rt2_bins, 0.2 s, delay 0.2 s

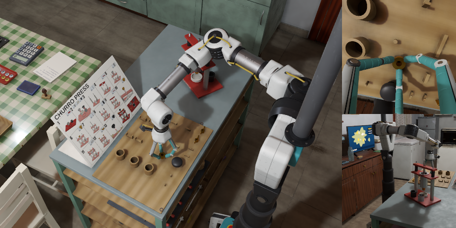R 466 6 29, 0 0 -100, -27 -96 0, 23, tips 0 -18 198, 15 9 199, -16 10 199. Base. Camera -22 767 1461, 31 -54 -78, -87 -50 0

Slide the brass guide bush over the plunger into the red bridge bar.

0 128 127 139 128 128 128 243 128 123 130 133 130 131 122 130 130 128 128 128
